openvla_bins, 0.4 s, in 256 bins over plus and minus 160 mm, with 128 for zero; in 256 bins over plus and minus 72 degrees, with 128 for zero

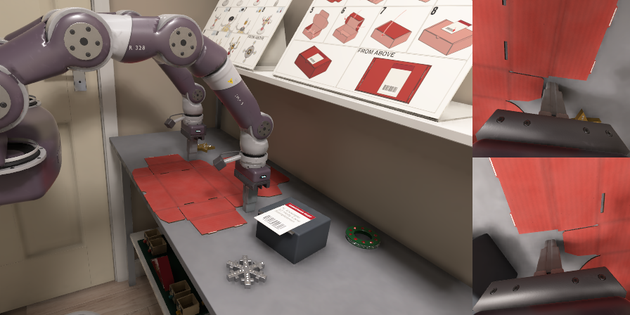R 34 129 874, -6 93 37, -50 -35 79, 0. L -156 -4 1170, -7 93 37, -49 -36 80, 0. Base. Camera 454, 7 -93 -37

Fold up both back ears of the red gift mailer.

128 132 130 128 128 128 0 127 132 129 128 128 128 0 128 128 128
